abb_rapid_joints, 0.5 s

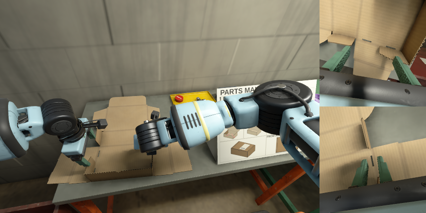R joints 111 17 -109 101 51 -75 101, 537 -43 60, 52 -5 -86, -9 -100 0, 22. L joints 112 41 -99 104 76 -74 -28, 527 184 95, 20 -2 -98, -98 7 -20, 94. Torso joints 431. Base. Head -10 40. Camera 184 -15 551, 76 -13 -64, -17 -98 0
T_ROB_R: MoveAbsJ [111.4,16.5,-109.2,101.5,51.0,-74.9,101.2], vmax, fine, tool0;
T_ROB_R: g_MoveTo 21.7;
T_ROB_L: MoveAbsJ [112.1,40.9,-99.1,104.5,75.8,-74.4,-28.1], vmax, fine, tool0;
T_ROB_L: g_MoveTo 93.8;
Set_torso [431.1];
Set_base [0.0,0.0,0.0];
Set_head [-10.0,40.0];

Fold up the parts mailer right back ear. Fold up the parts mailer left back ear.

T_ROB_R: MoveAbsJ [111.5,16.5,-108.2,99.7,54.1,-74.1,98.3], vmax, fine, tool0;
T_ROB_R: g_MoveTo 28.1;
T_ROB_L: MoveAbsJ [111.4,41.5,-99.9,106.0,72.9,-73.3,-26.4], vmax, fine, tool0;
T_ROB_L: g_MoveTo 95.0;
Set_head [-9.9,40.0];
